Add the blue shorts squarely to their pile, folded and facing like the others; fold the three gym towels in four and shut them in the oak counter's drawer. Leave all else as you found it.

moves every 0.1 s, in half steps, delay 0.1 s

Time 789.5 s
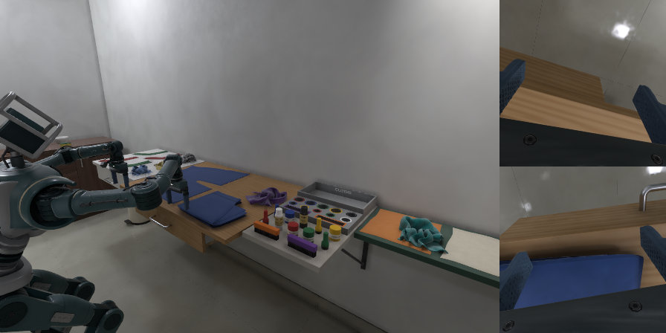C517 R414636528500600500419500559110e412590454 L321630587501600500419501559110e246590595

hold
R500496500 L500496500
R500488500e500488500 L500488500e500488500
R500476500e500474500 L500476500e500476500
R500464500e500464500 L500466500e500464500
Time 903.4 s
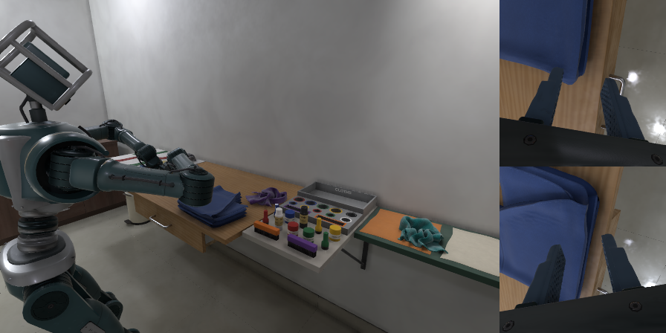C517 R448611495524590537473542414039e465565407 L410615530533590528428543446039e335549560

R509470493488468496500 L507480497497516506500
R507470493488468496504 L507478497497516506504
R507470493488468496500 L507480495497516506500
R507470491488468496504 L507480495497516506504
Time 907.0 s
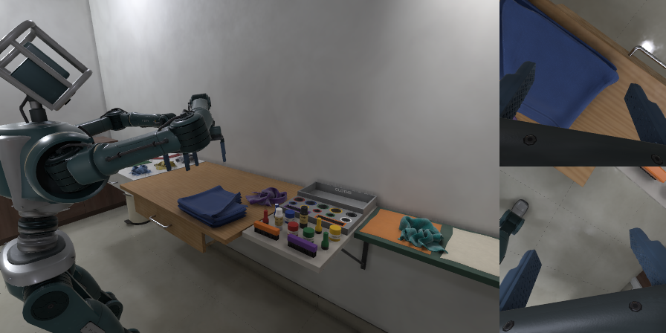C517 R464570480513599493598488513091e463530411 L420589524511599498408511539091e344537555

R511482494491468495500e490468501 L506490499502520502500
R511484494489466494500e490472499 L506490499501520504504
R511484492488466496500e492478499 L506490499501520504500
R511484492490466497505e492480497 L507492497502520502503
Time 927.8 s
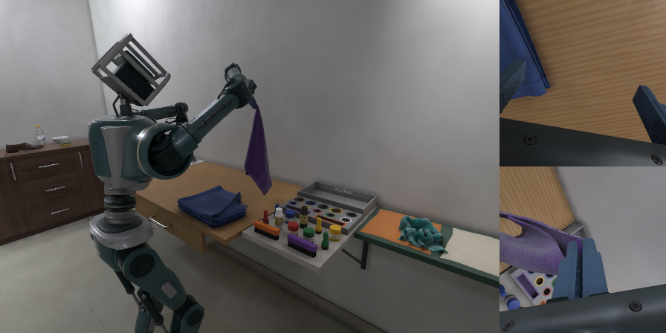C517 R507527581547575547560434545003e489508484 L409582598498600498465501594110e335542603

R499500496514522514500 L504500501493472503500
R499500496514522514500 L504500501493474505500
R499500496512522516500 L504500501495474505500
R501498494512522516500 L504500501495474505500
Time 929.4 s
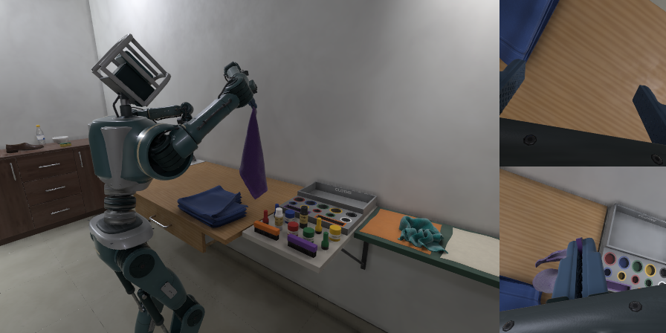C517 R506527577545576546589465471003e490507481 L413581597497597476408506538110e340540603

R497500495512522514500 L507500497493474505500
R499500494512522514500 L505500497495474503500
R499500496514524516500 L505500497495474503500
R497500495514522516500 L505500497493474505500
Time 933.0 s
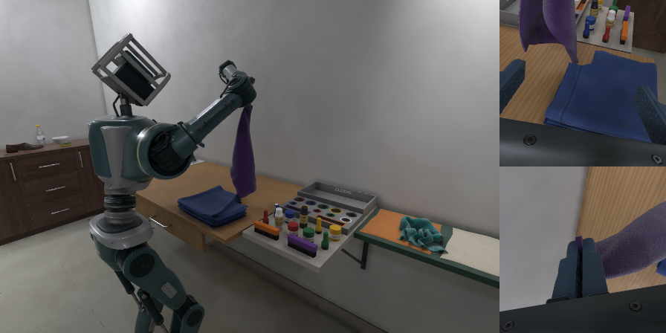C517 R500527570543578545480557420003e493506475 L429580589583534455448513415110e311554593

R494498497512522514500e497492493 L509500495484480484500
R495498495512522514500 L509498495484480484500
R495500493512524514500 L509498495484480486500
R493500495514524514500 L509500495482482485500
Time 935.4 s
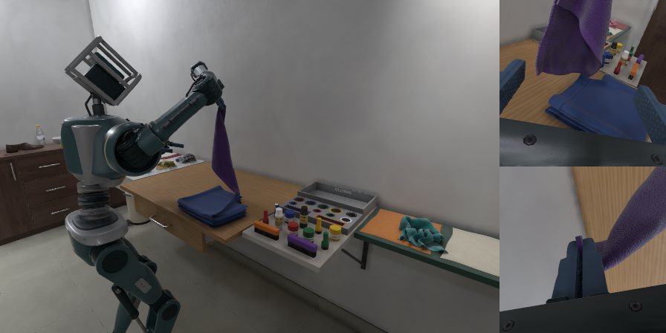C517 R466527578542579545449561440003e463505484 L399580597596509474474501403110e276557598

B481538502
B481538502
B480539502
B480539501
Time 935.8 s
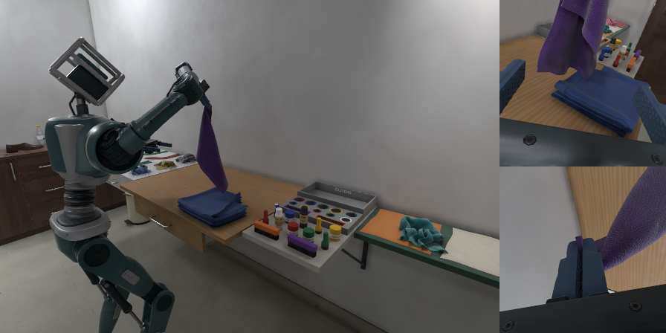C517 R447527584542579545449561440003e445505489 L381580603596509474474501403110e258557603

B480539501
B481538502
B481538502
B482537502
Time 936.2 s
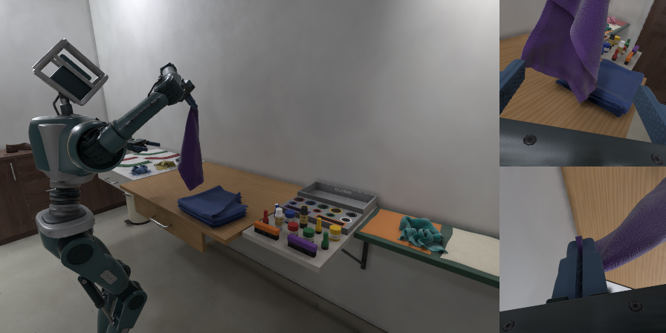C517 R428527590541579545449561440003e427505495 L362580608596509475475501403110e239557608

B482535501
B483533501
B484531501
B486529501
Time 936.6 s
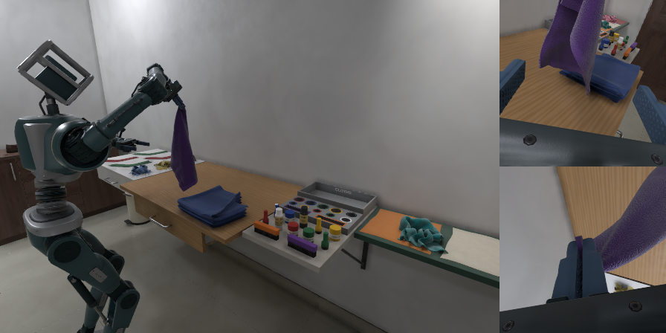C517 R412527595541579546449561439003e410505500 L345580612597509475475501403110e222557612

B487527501
B488525501
B489522501
B490518501
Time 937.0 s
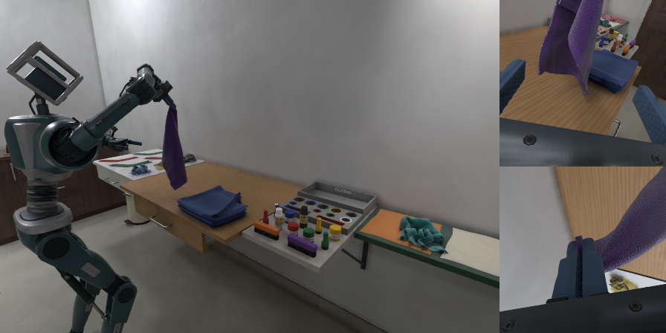C517 R399527599541579546450561439003e397505504 L333580616597509476475501403110e209557615

B492515501
B494512501
B496509500
B498505500
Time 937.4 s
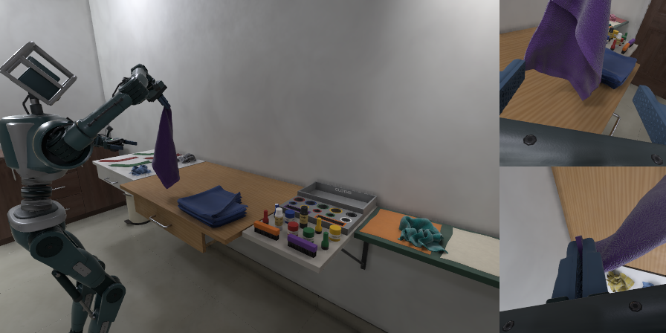C517 R392527601541579546450561439003e390505506 L326580618597509476476501403110e201557617

hold
hold
hold
hold
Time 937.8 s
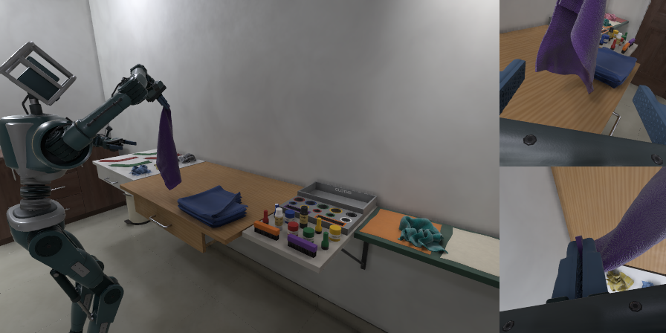C517 R392527601541579546450561439003e389505507 L325580618597509476476501403110e200557618

hold
hold
hold
hold
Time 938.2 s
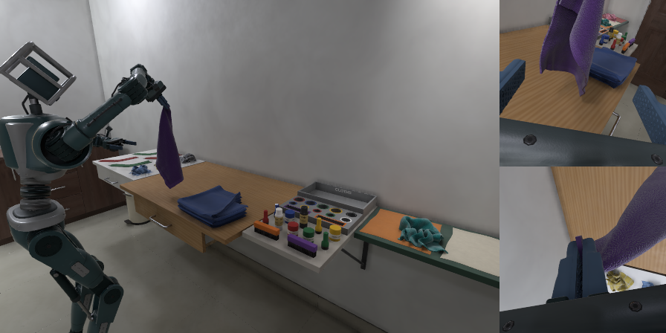C517 R392527601541579546450561439003e389505507 L325580618597509476476501403110e200557618

hold
hold
hold
hold
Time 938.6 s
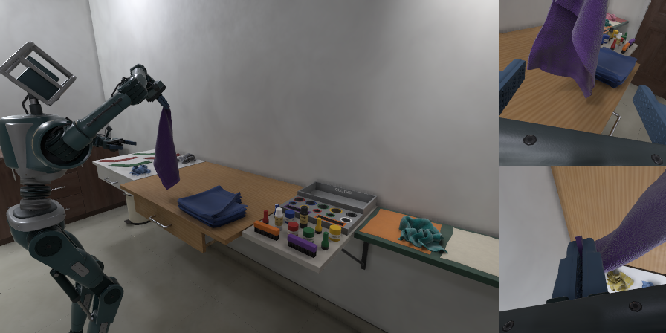C517 R392527601541579546450561439003e389505507 L325580618597509476476501403110e200557618

hold
hold
hold
hold
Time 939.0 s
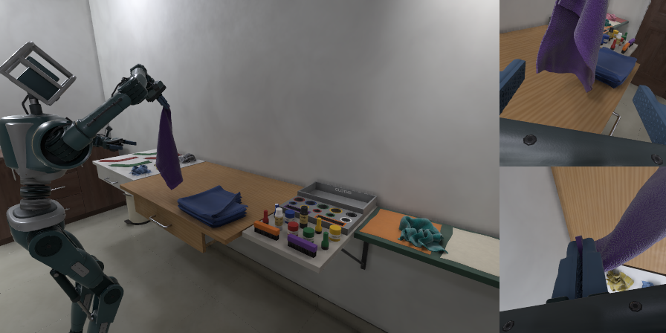C517 R392527601541579546450561439003e389505507 L325580618597509476476501403110e200557618

hold
hold
hold
hold
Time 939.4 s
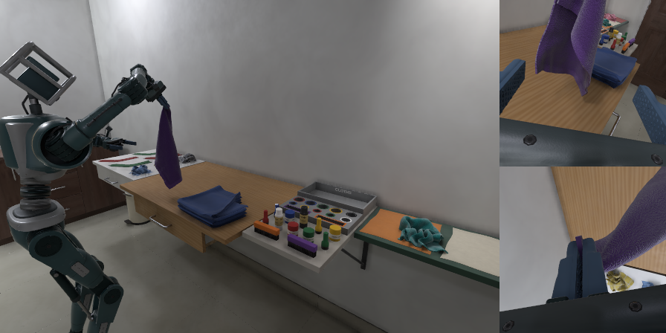C517 R392527601541579546450561439003e389505507 L325580618597509476476501403110e200557618

hold
hold
hold
hold
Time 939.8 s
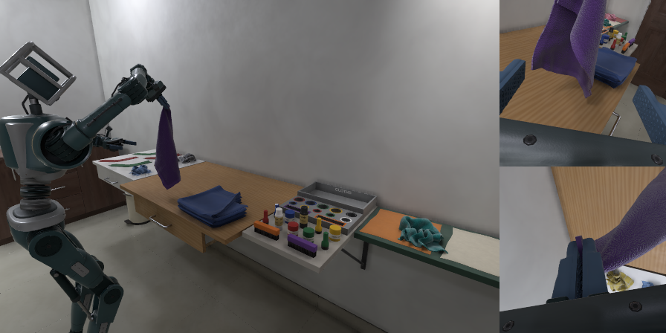C517 R392527601541579546450561439003e389505507 L325580618597509476476501403110e200557618

hold
hold
hold
hold
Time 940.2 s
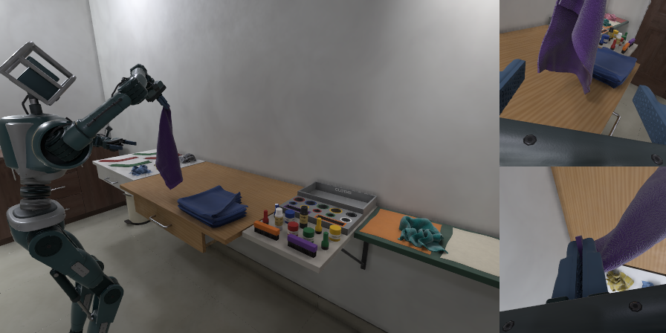C517 R392527601541579546450561439003e389505507 L325580618597509476476501403110e200557618

hold
hold
hold
hold
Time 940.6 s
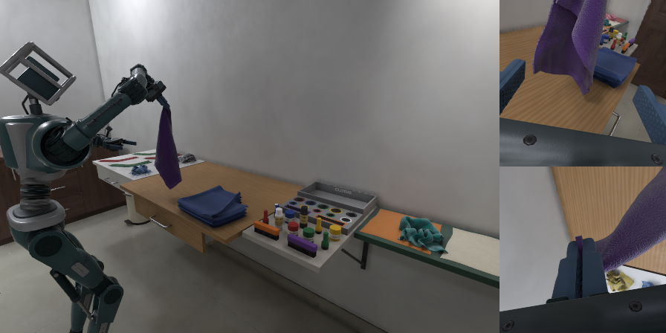C517 R392527601541579546450561439003e389505507 L325580618597509476476501403110e200557618

hold
hold
hold
hold
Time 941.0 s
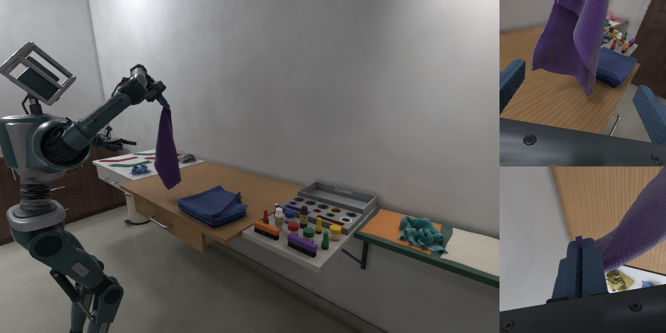C517 R392527601541579546450561439003e389505507 L325580618597509476476501403110e200557618

hold
hold
hold
R500500502495492491500 L500500498500498498500
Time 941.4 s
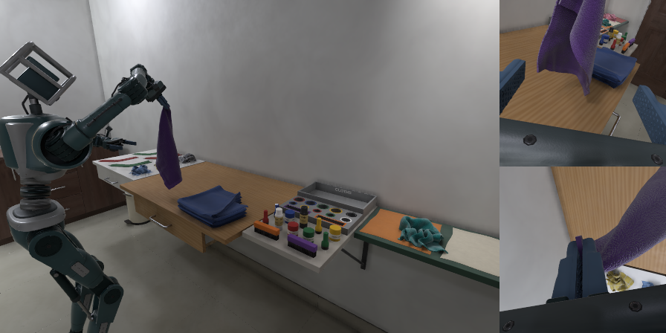C517 R392527601541579546450561439003e389505507 L325580618597509476476501403110e200557618

R499498504492484483500
R499498506491482478500 L500502498499498496500
R499498506491482478500 L500500498499498496500
R499498506489480478500 L503500496499496496500
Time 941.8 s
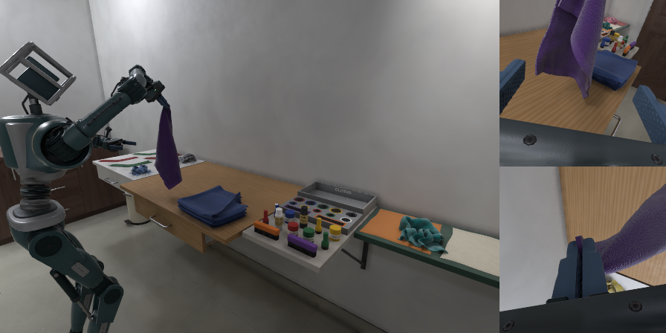C517 R392527602545576546464563431003e388504507 L325580618597506477477501403110e200558617

R501498506489480478500 L502500498499496496500
R499498506489480478500 L501502496499498496500
R499498506489480478500 L500500498499498496500
R499496506491480478500 L501500496499498496500
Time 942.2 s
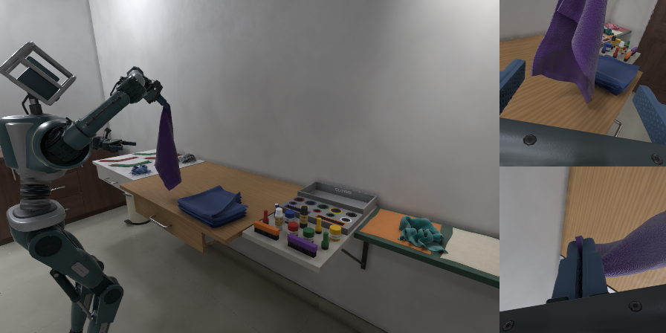C517 R392527603551572547485561422003e387504508 L326580617598503479479501402110e200559617

R499498506491480478500 L503502496501496496500
R499498506491482478500 L502500498501496496500
R499498506489482478500 L500500498499498496500
R499496506489480478500 L500500498499498496500
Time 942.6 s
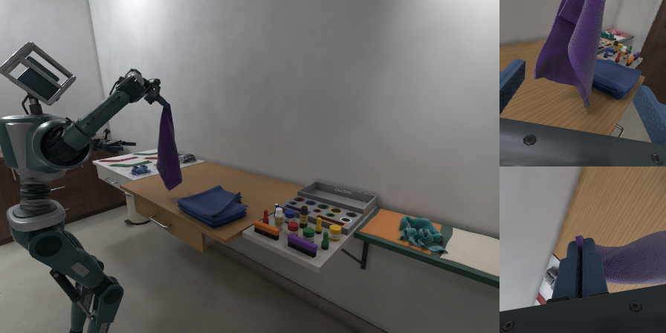C517 R392526604555567549506556417003e386503508 L326580617598500482482501402110e200560617

R499496506489480478500 L501500496499498496500
R499498506491482478500 L501502496499498496500
R497498508491480478500 L502500498499498496500
R497498508489480478500 L502500498501496496500
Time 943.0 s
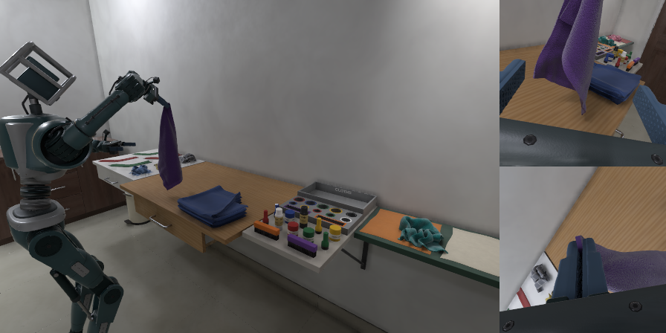C517 R391526606558562552526547415003e386502508 L326580616599497483483500401110e200561617

R499498506489482480500 L501500496501496496500
R499498506491482480500 L501502496499498496500
R499498506491480478500 L500500498499498496500
R499498508489480478500 L500500498499496496500
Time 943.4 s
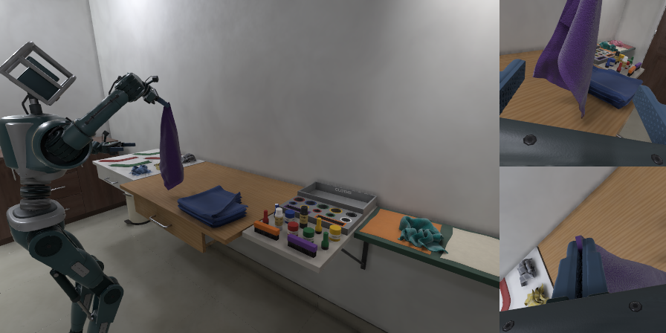C517 R391525607560557556544535417003e386502508 L326581616599493486486500401110e200563617

R497496508489480478500 L501500496499496496500
R497496508489480478500e497492493 L500500498501498496500
R497498506491482478500 L502500498501498496500
R497498506491482478500 L502502498499498496500
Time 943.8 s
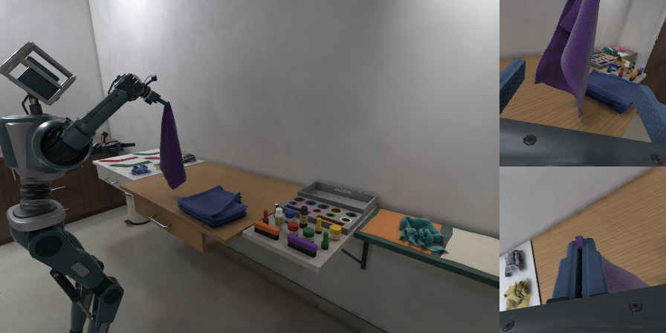C517 R391525609560552560561519423003e386501507 L326580615599490488488501401110e200564616

R499498508489480478500 L501502496499498496500
R499498508489480480500 L500500498499496496500
R497498506491482480500 L500500498499496496500
R497498504494488487500 L500500498
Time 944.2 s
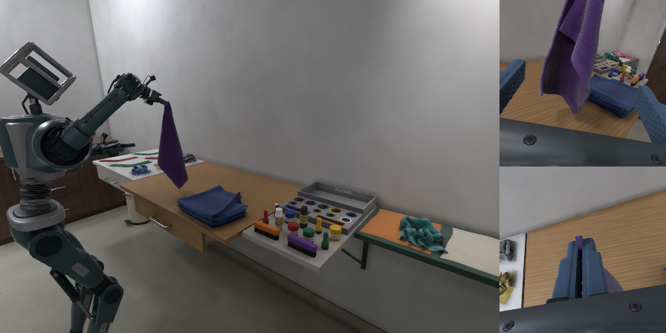C517 R390524610559548565572506430003e386501506 L327581615599487490490500400110e200565616

hold
hold
hold
hold
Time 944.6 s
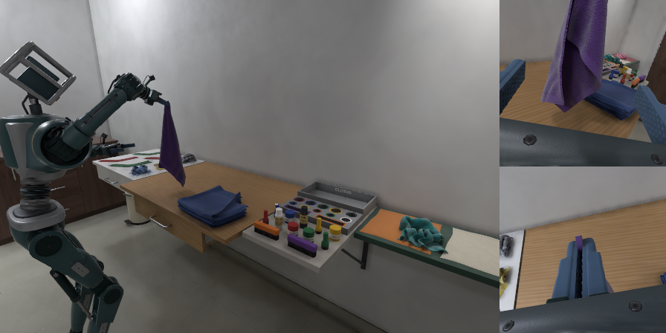C517 R390524611558547566575500434003e386501505 L327581615599486491491500400110e200566616

hold
hold
hold
hold
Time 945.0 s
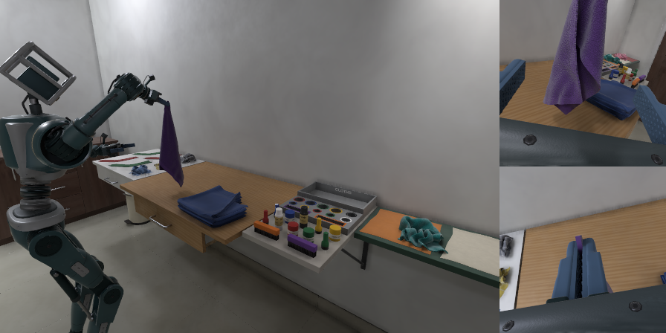C517 R390524611558547566575500434003e386501505 L327581615599486491491500400110e200566616

hold
hold
hold
hold
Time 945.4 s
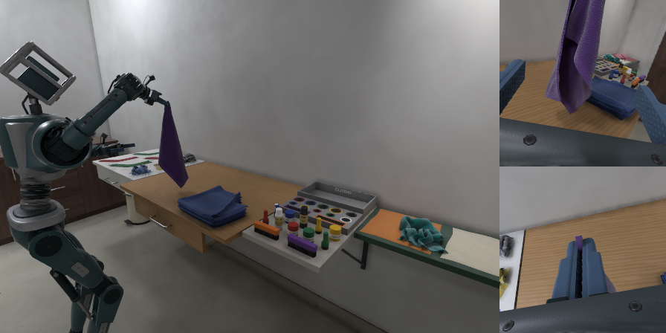C517 R390524611558547566575500434003e386501505 L327581615599486491491500400110e200566616

hold
hold
hold
hold
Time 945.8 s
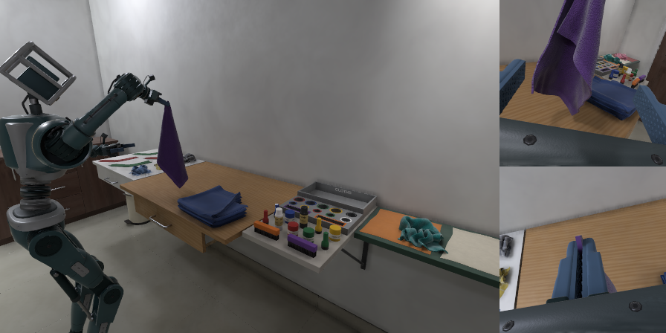C517 R390524611558547566575500434003e386501505 L327581615599486491491500400110e200566616

hold
hold
hold
hold
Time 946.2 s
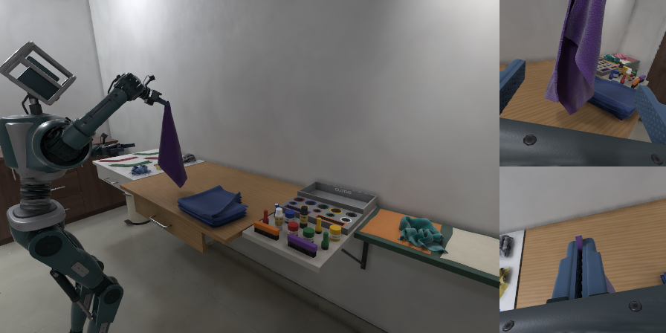C517 R390524611558547566575500434003e386501505 L327581615599486491491500400110e200566616

hold
hold
hold
hold
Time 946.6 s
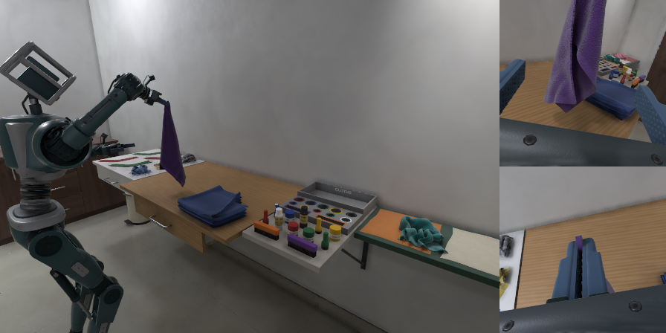C517 R390524611558547566575500434003e386501505 L327581615599486491491500400110e200566616

hold
hold
hold
hold
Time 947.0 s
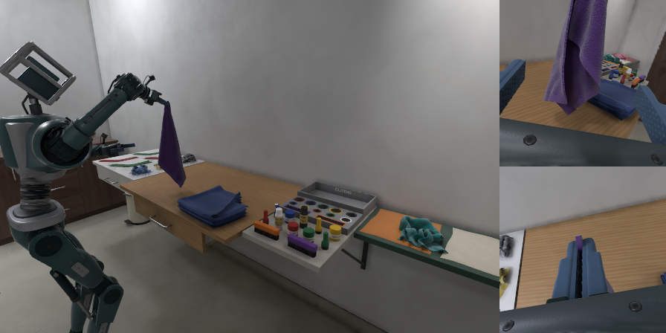C517 R390524611558547566575500434003e386501505 L327581615599486491491500400110e200566616

hold
hold
hold
hold
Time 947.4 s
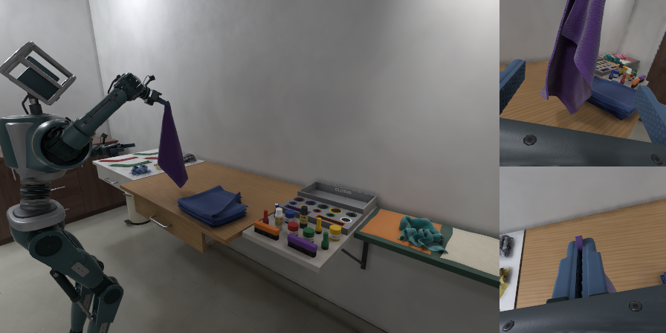C517 R390524611558547566575500434003e386501505 L327581615599486491491500400110e200566616

hold
hold
hold
hold
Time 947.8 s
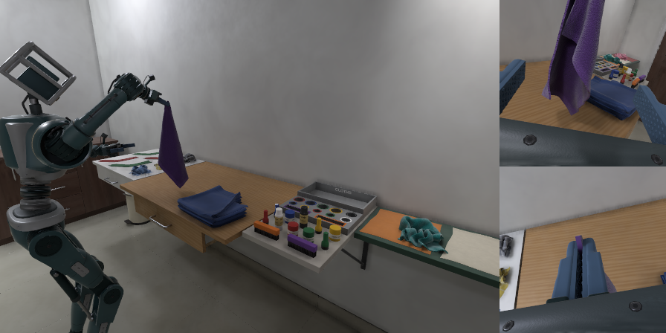C517 R390524611558547566575500434003e386501505 L327581615599486491491500400110e200566616

hold
hold
hold
hold
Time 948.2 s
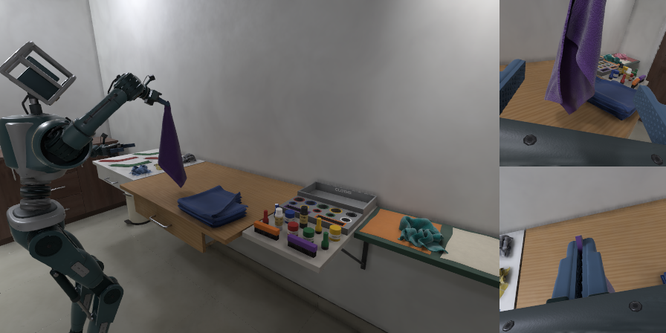C517 R390524611558547566575500434003e386501505 L327581615599486491491500400110e200566616

hold
hold
hold
hold
